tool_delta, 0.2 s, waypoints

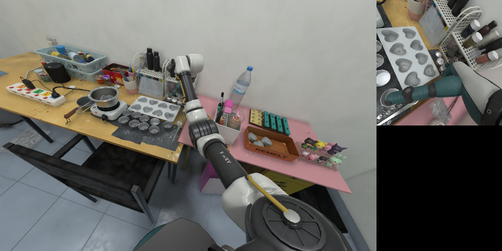R 13 417 613, 3 97 -25, -29 25 92, 96, tips 95 -23 82, 20 42 63, 6 135 116, -12 104 122, -21 37 55. Base. Head -38 36. Camera 543, 10 72 69, 99 -13 0

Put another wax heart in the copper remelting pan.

R469486475498503518499t500501501i500500500m500504498r499496502l500500500 B500500500
